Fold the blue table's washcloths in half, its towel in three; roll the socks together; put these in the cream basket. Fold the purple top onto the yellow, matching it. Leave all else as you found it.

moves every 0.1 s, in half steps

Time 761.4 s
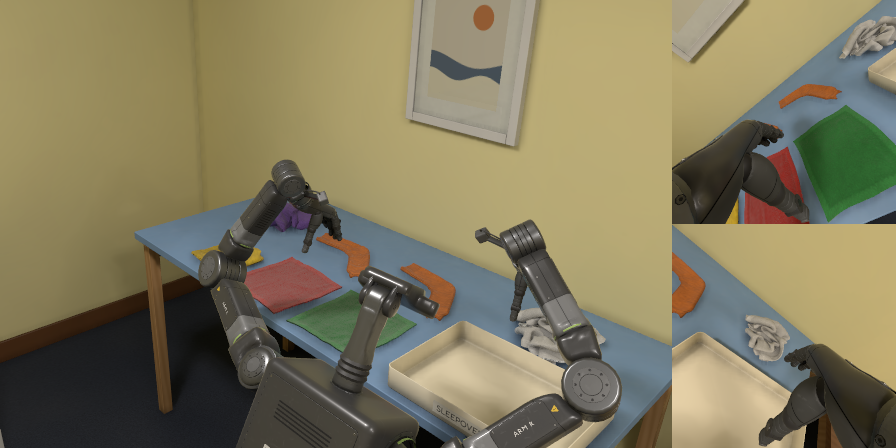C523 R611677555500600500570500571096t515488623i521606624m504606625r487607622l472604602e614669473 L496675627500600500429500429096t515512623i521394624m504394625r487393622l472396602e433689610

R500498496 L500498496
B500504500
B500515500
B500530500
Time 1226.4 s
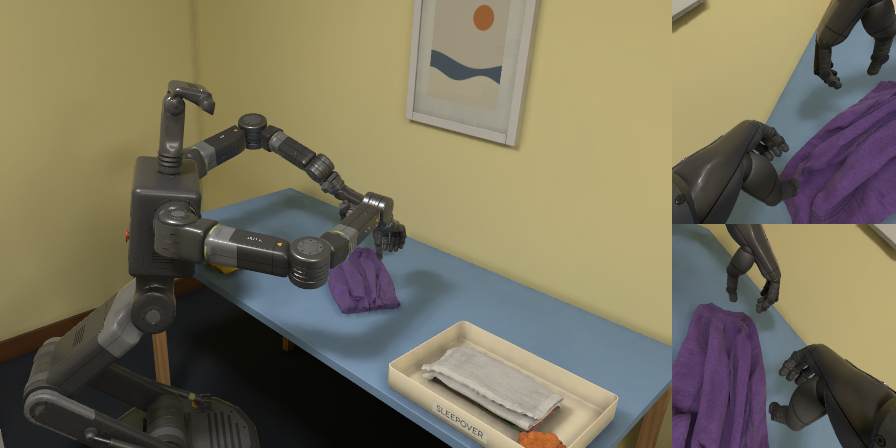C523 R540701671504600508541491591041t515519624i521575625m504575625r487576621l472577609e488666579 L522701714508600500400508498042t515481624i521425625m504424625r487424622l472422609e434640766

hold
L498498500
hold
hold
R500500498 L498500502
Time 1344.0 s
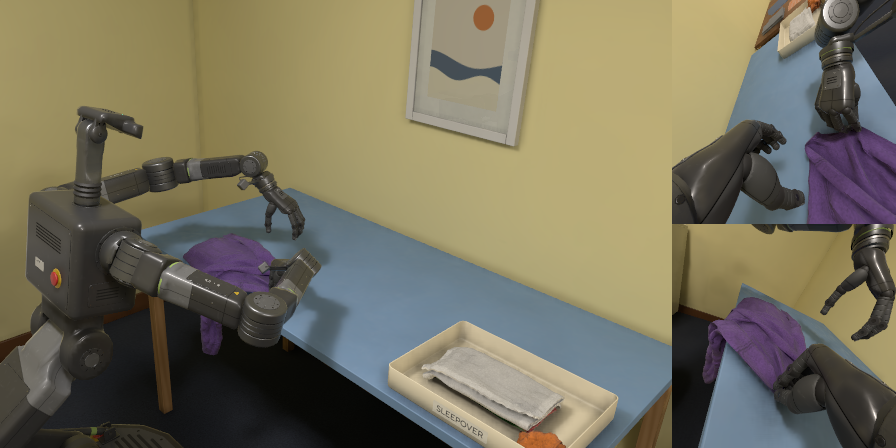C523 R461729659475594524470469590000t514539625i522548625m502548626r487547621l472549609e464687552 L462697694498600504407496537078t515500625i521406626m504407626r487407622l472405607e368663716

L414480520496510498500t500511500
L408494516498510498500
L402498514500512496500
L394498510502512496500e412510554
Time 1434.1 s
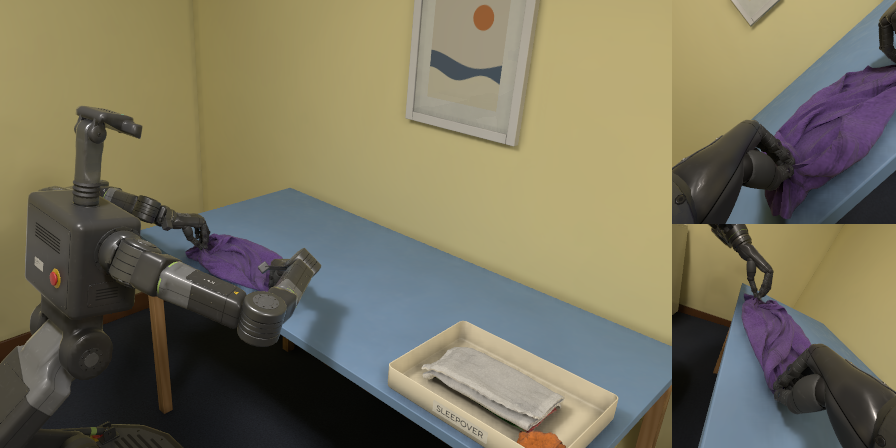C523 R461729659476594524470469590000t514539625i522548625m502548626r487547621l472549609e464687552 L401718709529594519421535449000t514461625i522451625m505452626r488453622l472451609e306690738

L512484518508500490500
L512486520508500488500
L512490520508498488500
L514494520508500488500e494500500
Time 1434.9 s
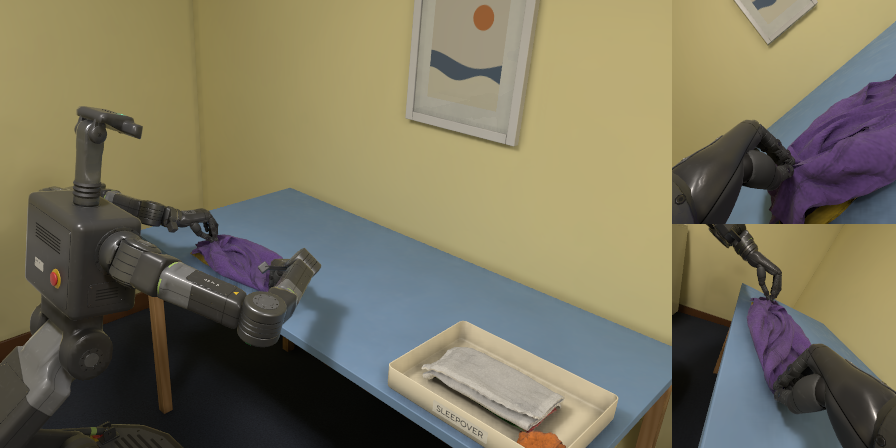C523 R461729659476594524470469590000t514539625i522548625m502548626r487547621l472549609e464687552 L408716718543586528428551453000t514461625i522451625m505452626r488453622l472451609e303691738

L510506518506500492500
L504502508504500496500
hold
L498498500
hold
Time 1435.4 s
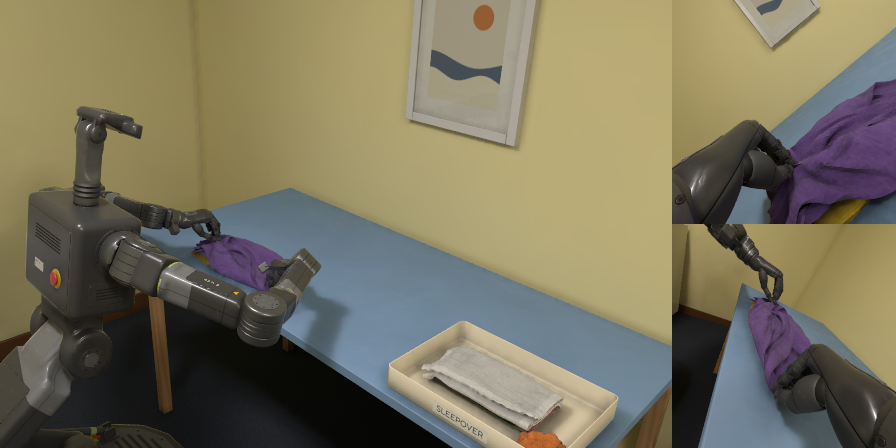C523 R461729659476594524470469590000t514539625i522548625m502548626r487547621l472549609e464687552 L409717720545584530429554454000t514461625i522451625m505452626r488453622l472451609e303692737

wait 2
L496506498498500502500
L494514496496500504500
L492518496496500504500
L492516496496500504500
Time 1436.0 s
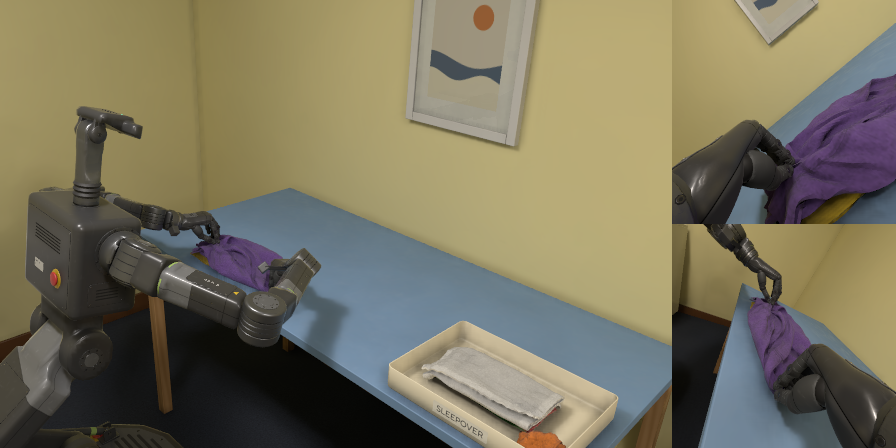C523 R461729659476594524470469590000t514539625i522548625m502548626r487547621l472549609e464687552 L408719719543585528428552453000t514461625i522451625m505452626r488453622l472451609e302693737

L494510496
L496504498498500502500
hold
hold
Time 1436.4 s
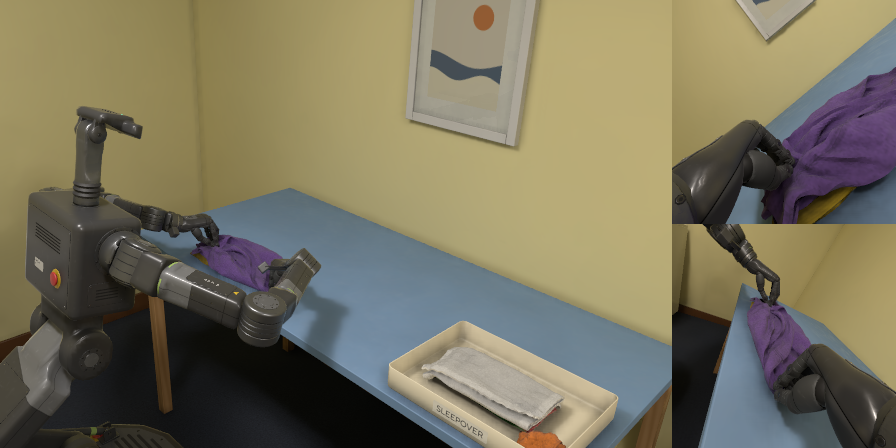C523 R461729659476594524470469590000t514539625i522548625m502548626r487547621l472549609e464687552 L408721719542587527428550452000t514460625i522451625m505452626r488453622l472451609e302693737

L500496502
L502496502t504475488i497513494m499505496r500497500l499497500
L502496502t502493496i499498499m498493499r499490501l499491501
L502496502t502510500i500486501m499485500r500486501l499484500
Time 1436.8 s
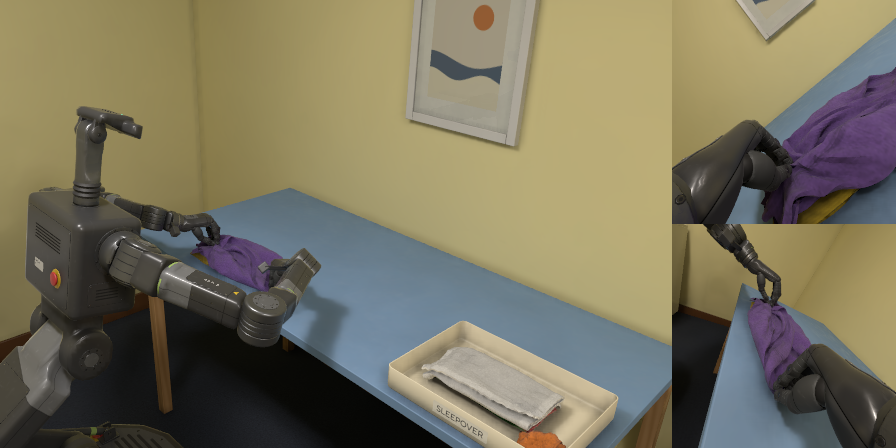C523 R461729659476594524470469590000t514539625i522548625m502548626r487547621l472549609e464687552 L408721719542587527428550452000t513459623i520448626m504448625r487447622l471446610e302693737

L502496502t503515501i502485501r500484500l501484500
L502496502t502517501i501483499m501487500
L502496502t501513500i500493499m500493500r500493499l501494499
L502496502t500509500i500498499
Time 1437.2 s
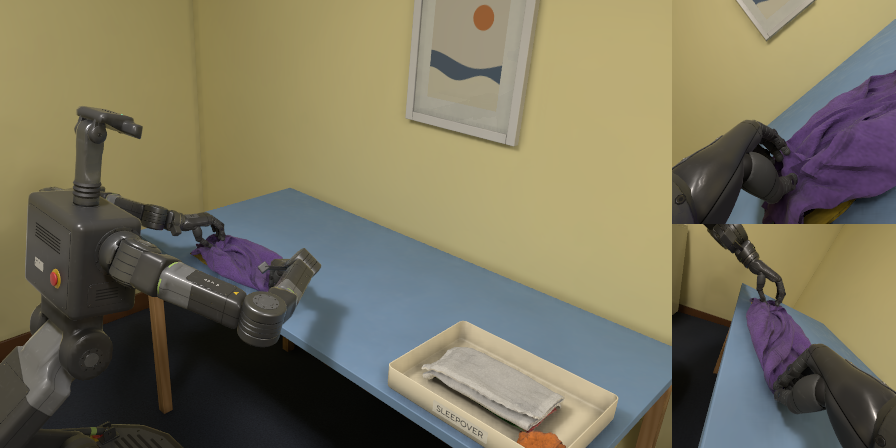C523 R461729659476594524470469590000t514539625i522548625m502548626r487547621l472549609e464687552 L409720720542587527428550452028t516476624i521432625m504433625r487433621l473432609e303693737

L502496502502500500500r500499500
L502496502t500501500i500499500r500502500l500501500
Lt500491499i500501500m500501500r500504500l500504500
L500498500t501484497i500504499m500503499
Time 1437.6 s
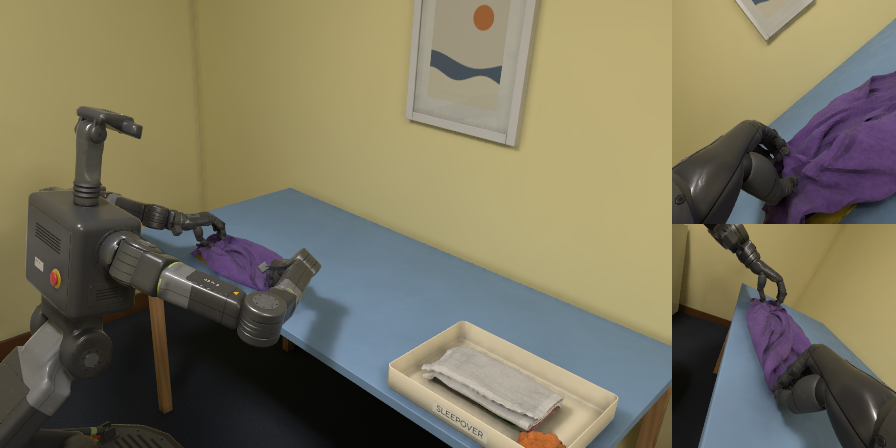C523 R461729659476594524470469590000t514539625i522548625m502548626r487547621l472549609e464687552 L410720720542587528427550453026t516474623i521433625m504433625r487435621l473433609e303693737

Lt501479495i500509498m500505499
Lt501484496
L498498500t500493499i500504500r500502500l500501500
L498490502498502504500t499504502i500499501r500503500l500502500
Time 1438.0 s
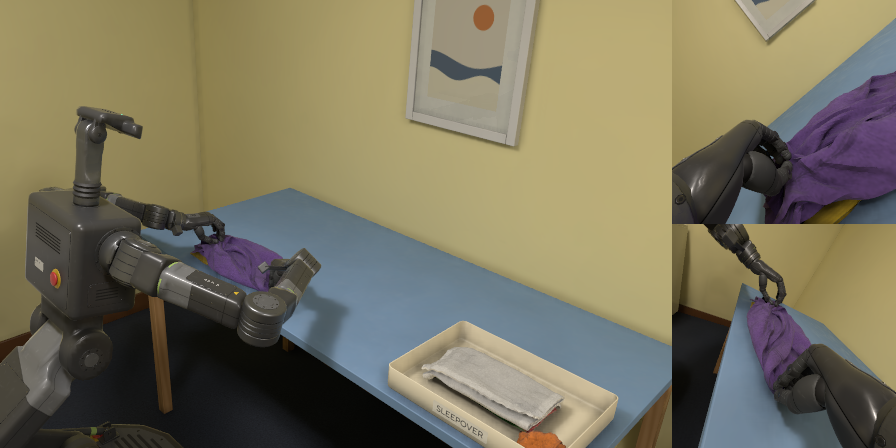C523 R461729659476594524470469590000t514539625i522548625m502548626r487547621l472549609e464687552 L410720720542587528427550453003t516457620i521440624m504438624r487437621l473435609e304693737

L498468504492508512500t499507503r500504500l500503500e500458510
L500448508488514520500t499507503i500498501m500501501l500504500
L498442508486518524500t499512503i500494501m500496501r500493500l500494500
L498448508488520524500
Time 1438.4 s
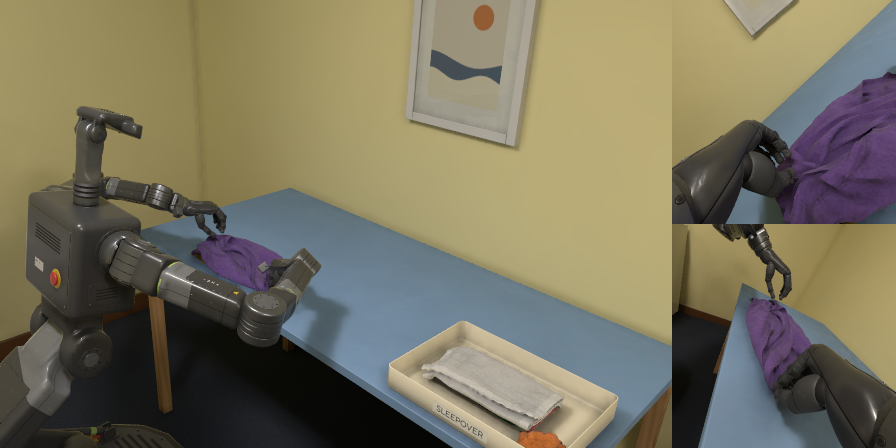C523 R461729659476594524470469590000t514539625i522548625m502548626r487547621l472549609e464687552 L409711721531593517417536457017t515468624i521436625m504436625r487437621l473435609e303683740

L498466506492516516500
Lr500498500
Lm500499500
hold
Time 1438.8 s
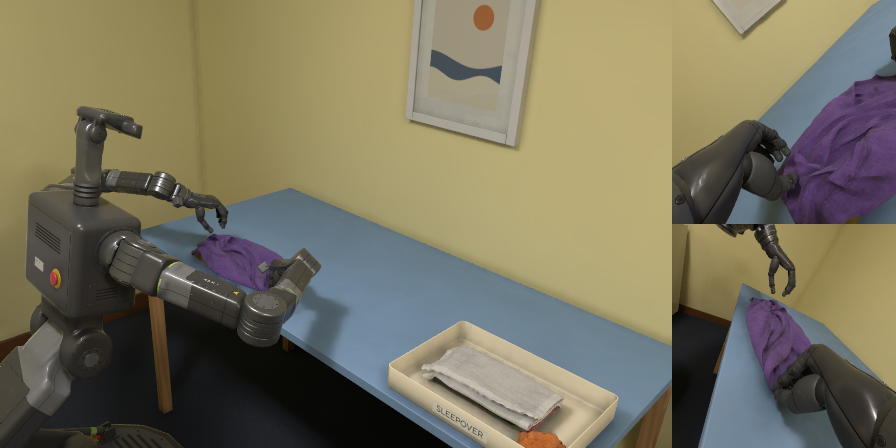C523 R461729659476594524470469590000t514539625i522548625m502548626r487547621l472549609e464687552 L409708722527595513413530461024t515473625i521433625m504433625r487432621l473431609e303679740

L496492504500506504500
L494480512498516508500
L496468520496524512500
L498466524494528514500
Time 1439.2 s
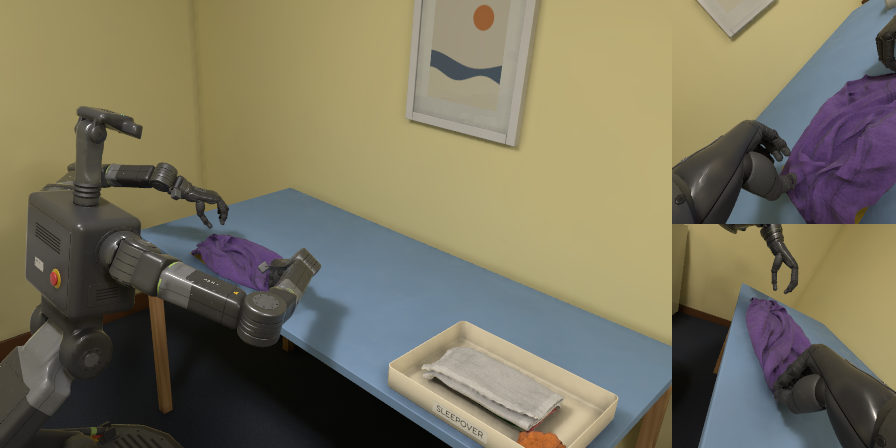C523 R461729659476594524470469590000t514539625i522548625m502548626r487547621l472549609e464687552 L409705725522597509407524471025t515473625i521433625m504433625r487432621l473431609e301676740

L504468520494528514500
L508472518496528514500
L514474514498530512500
L518476516500530512500
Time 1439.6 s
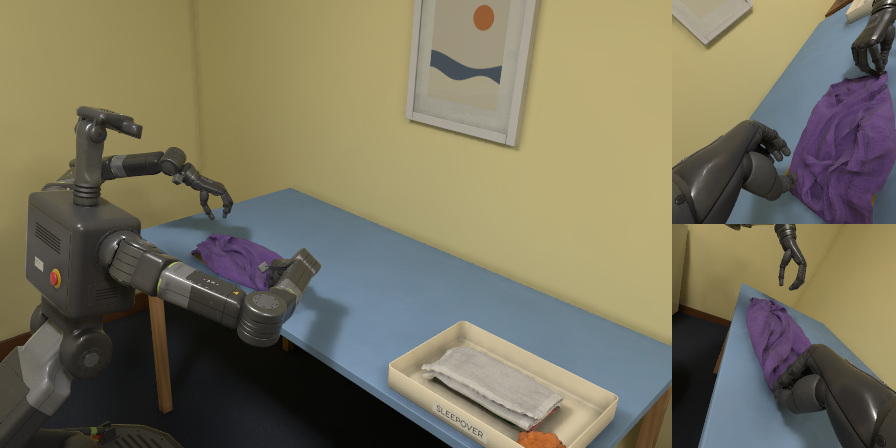C523 R461729659476594524470469590000t514539625i522548625m502548626r487547621l472549609e464687552 L411700728514599502402514490025t515473625i521433625m504433625r487432621l473431609e303671741

L522478518500530510500
L526478520500530510500
L530480524500530510500
L534482526502530512500
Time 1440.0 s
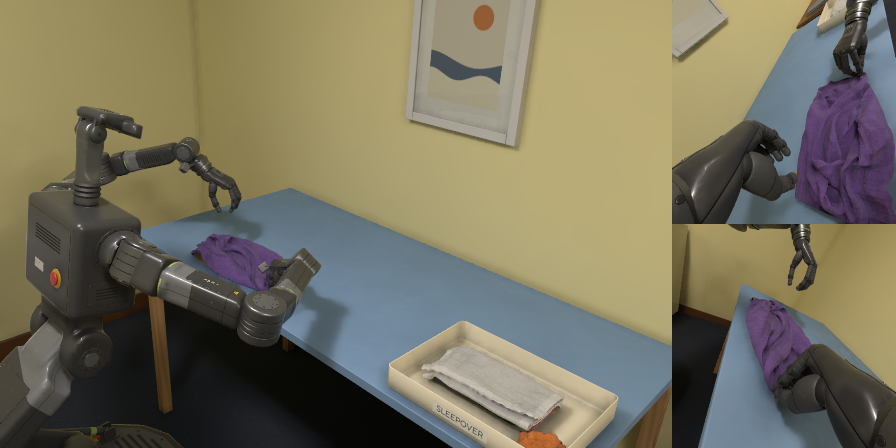C523 R461729659476594524470469590000t514539625i522548625m502548626r487547621l472549609e464687552 L416696733507600500401507510025t515473625i521433625m504433625r487432621l473431609e312669741

L538484528502530512500
L542484528502530510500e576482490
L534488522502524508500
L516494510502514504500
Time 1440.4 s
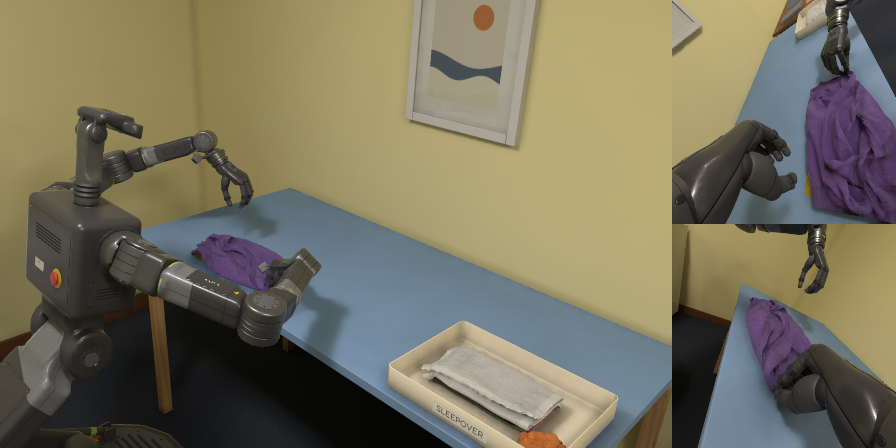C523 R461729659476594524470469590000t514539625i522548625m502548626r487547621l472549609e464687552 L424694737500600500404500528025t515473625i521433625m504433625r487432621l473431609e326666739

hold
hold
hold
L524498484t500503500i500498500m500498500r500498500l500497500
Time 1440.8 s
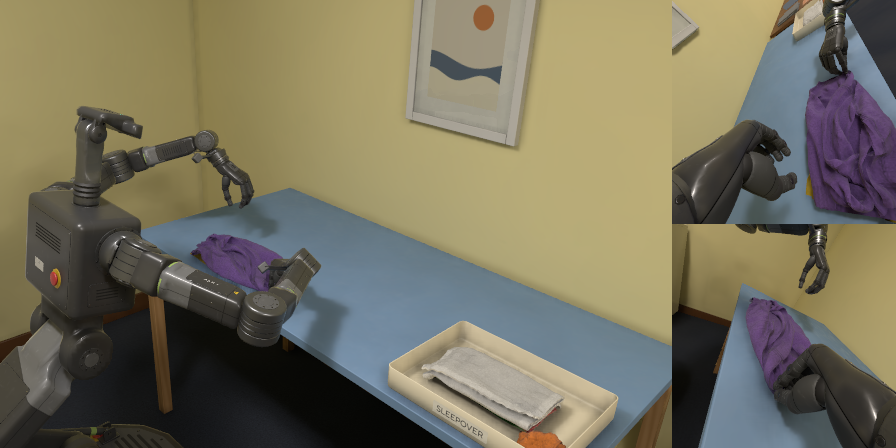C523 R461729659476594524470469590000t514539625i522548625m502548626r487547621l472549609e464687552 L424694737500600500404500529025t515473625i521433625m504433625r487432621l473431609e327666739

L552500466t500509500i500492500m500492500r500492500l500492500
L566500454t500509500i500491500m500491500r500491500l500491500
L566502452
L562502452e560492476
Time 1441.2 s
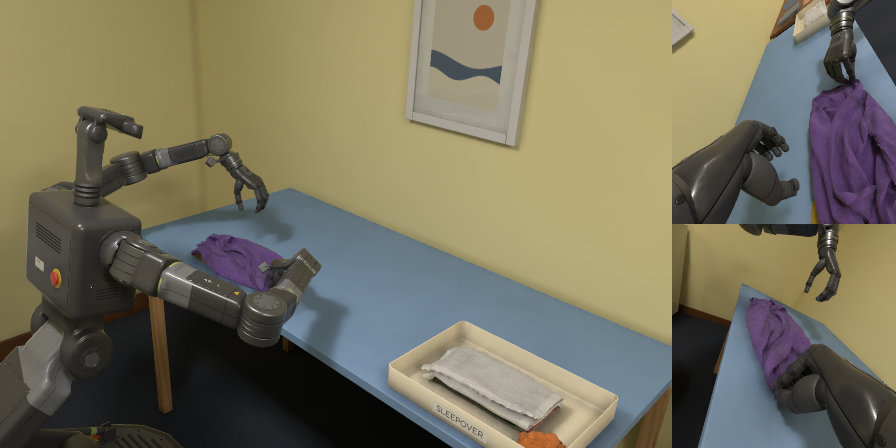C523 R461729659475594524470469590000t514539625i522548625m502548626r487547621l472549609e464687552 L437694729500600500404500529042t515482625i521424625m504424625r487424621l473422609e338666736

L560504452e560492474
L558502454498498498500e556494474
L556506452e556498472
L556506452
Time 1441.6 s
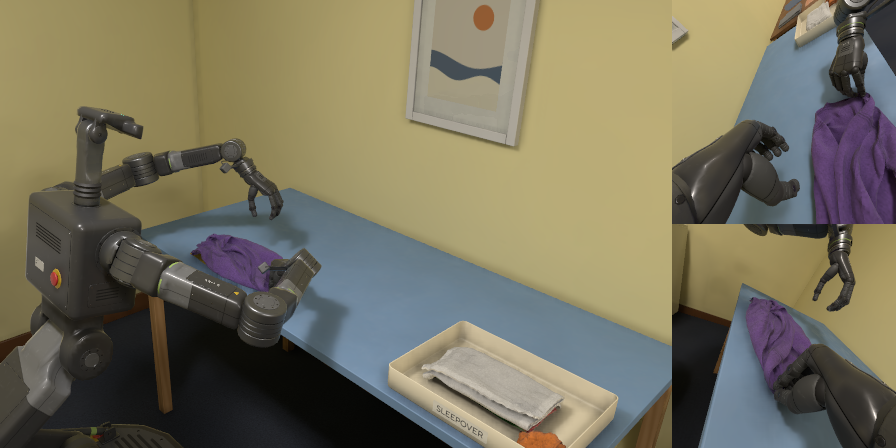C523 R461729659475594524470469590000t514539625i522548625m502548626r487547621l472549609e464687552 L449696719500600499404500528043t515482625i521424625m504424625r487423621l473421609e349664731

L554508450
L550512450
L550516450
L550522450
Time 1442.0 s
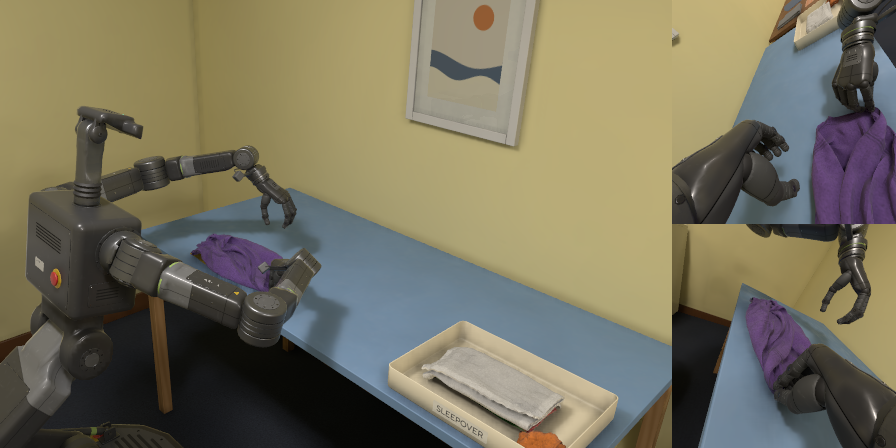C523 R461729659476594524470469590000t514539625i522548625m502548626r487547621l472549609e464687552 L460699709500600499404500528043t515482625i521424625m504424625r487423621l473421609e360665724

L550526450
L548530450
L548534448e550508452
L546536448e548504450
